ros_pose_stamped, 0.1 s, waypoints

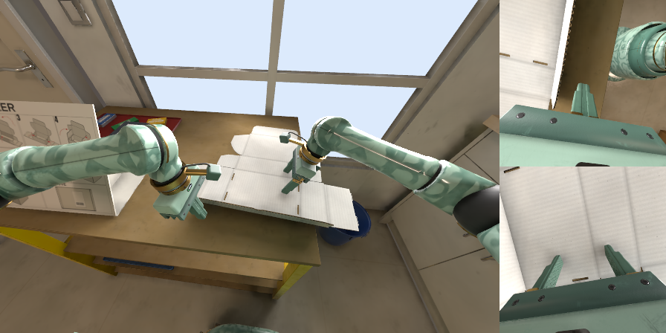R 563 -72 817, 3 35 -94, 100 -9 0, 79. L 387 154 866, -1 -22 -98, -100 9 -1, 0. Base. Camera 198 10 1251, 68 8 -72, 11 -99 0
right_pose: {position: {x: 0.5628, y: -0.0721, z: 0.8173}, orientation: {x: -0.726, y: -0.663, z: -0.133, w: 0.121}}
right_gripper: {position: 0.0791}
left_pose: {position: {x: 0.3873, y: 0.1538, z: 0.8663}, orientation: {x: 0.668, y: -0.736, z: 0.076, w: 0.078}}
left_gripper: {position: 0.0000}
base: {forward: 0.0000, left: 0.0000, turn_left: 0.000}

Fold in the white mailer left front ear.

right_pose: {position: {x: 0.5612, y: -0.0713, z: 0.8038}, orientation: {x: -0.724, y: -0.668, z: -0.127, w: 0.118}}
right_gripper: {position: 0.0803}
left_pose: {position: {x: 0.3880, y: 0.1561, z: 0.8646}, orientation: {x: 0.669, y: -0.736, z: 0.068, w: 0.081}}
